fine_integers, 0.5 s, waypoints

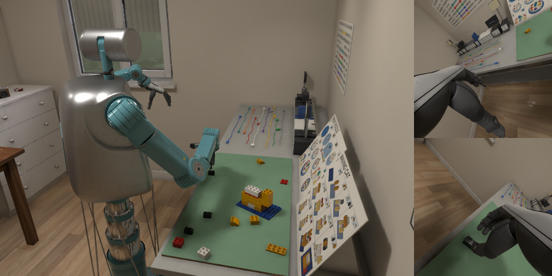R 463 39 65, -1 0 -100, 52 86 0, 30, tips 15 25 124, 23 70 125, 6 69 125. L 350 446 276, 0 0 -100, -100 0 0, 96, tips 15 12 123, 21 -106 124, 4 -106 125. Base. Camera -121 -1202 781, 38 84 -39, 90 -43 -3
46337,3929,6496,-8436,-30198,20,2960,1514,2489,12391,2345,6956,12542,616,6942,12490,34959,44600,27644,22197,-22217,5,9600,1513,1197,12310,2121,-10564,12425,411,-10618,12530,0,0,0

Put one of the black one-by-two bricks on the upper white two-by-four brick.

46442,3733,4025,-8600,-30237,-30,2983,1489,2531,12420,2342,6962,12540,613,6960,12496,34961,44606,27637,22196,-22213,6,9600,1512,1197,12310,2121,-10564,12425,411,-10618,12530,-5,-1,-1
